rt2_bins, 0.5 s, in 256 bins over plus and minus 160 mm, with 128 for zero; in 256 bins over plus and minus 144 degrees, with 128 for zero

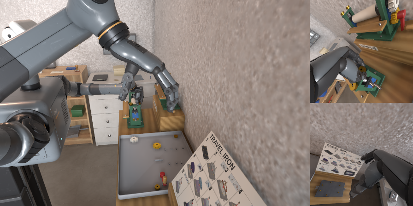R 413 -331 589, 0 0 -100, 91 -42 0, 96, tips 17 -13 122, 29 106 123, 6 107 125, -18 107 121. L 503 454 196, 0 0 -100, -57 -82 0, 17, tips 17 -29 123, 25 -61 124, 6 -63 124, -13 -40 65. Base. Camera 340 -730 775, 20 88 -44, 97 -22 1

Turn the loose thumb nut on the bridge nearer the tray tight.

0 128 128 128 128 128 128 0 128 128 128 128 128 128 128 128 128 128 128 128 127 128 127 128 128 88 253 129 123 125 128 131 127 128 131 126 128 128 125 128 128 128
